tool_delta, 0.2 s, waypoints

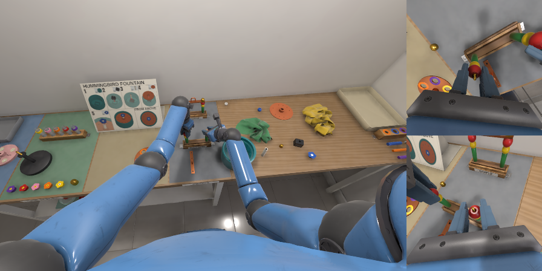R 20 754 545, -47 65 60, 79 0 61, 26. L -97 762 530, 0 100 0, 83 0 -56, 26. Base. Camera 891, 0 83 56, 100 0 0

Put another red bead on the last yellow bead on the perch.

R499499500500500500524 L501500500500500500524 B500500500
